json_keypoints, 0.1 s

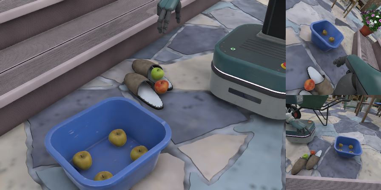R 245 -344 326, 0 0 -100, 100 0 0, 96, tips 15 -12 123, 24 105 124, 6 106 125, -10 39 71, -21 38 65. Camera 1265 311 872, -63 -49 -60, -62 79 0
{"arm": {"points": [245.1, -344.0, 445.5, 187.2, -344.0, 325.5, 303.2, -343.9, 325.6], "thumb": [15.1, -12.2, 123.0], "index": [23.6, 105.4, 124.3], "middle": [6.1, 106.3, 125.3], "ring": [-9.8, 39.0, 71.0], "little": [-21.2, 37.9, 65.3]}}

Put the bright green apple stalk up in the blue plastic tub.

{"arm": {"points": [245.0, -344.3, 445.4, 187.0, -344.4, 325.4, 303.0, -344.2, 325.4], "thumb": [14.9, -12.0, 123.1], "index": [23.6, 103.4, 125.3], "middle": [5.9, 106.3, 125.3], "ring": [-9.8, 40.0, 66.0], "little": [-21.2, 38.5, 60.2]}}
